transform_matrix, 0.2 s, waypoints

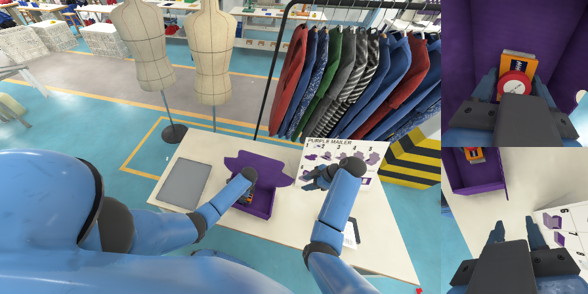R 555 -239 198, 11 30 -95, 99 -4 10, 44. L 478 21 23, 0 -1 -100, -100 3 0, 68. Camera 102 25 882, 59 21 -78, 33 -94 0
right matrix: 0.004 0.994 0.105 0.555 0.952 -0.036 0.305 -0.239 0.307 0.099 -0.947 0.198; gripper: 0.044
left matrix: -0.029 -1.000 -0.001 0.478 -1.000 0.029 -0.006 0.021 0.006 0.001 -1.000 0.023; gripper: 0.068

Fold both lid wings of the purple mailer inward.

right matrix: 0.004 0.994 0.105 0.555 0.952 -0.036 0.304 -0.239 0.307 0.099 -0.947 0.198
left matrix: -0.029 -1.000 0.000 0.477 -1.000 0.029 -0.006 0.021 0.006 0.000 -1.000 0.031
